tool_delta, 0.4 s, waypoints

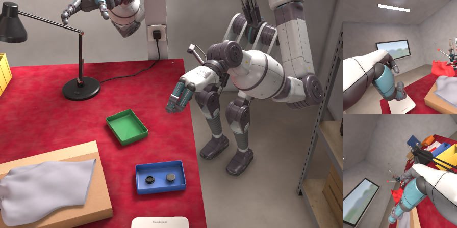R -313 567 1245, -1 10 -99, -100 1 1, 119, tips 21 -14 152, 30 130 154, 6 130 154. L -20 677 836, -57 71 -41, 19 60 78, 19, tips 24 -30 133, 26 -84 135, 8 -54 93. Camera 984, -2 63 78, 100 3 0

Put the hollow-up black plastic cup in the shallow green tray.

R500500500500500501500t500500500i500500500m500500500 L494525588476483520501t500499500i500500500m500500500
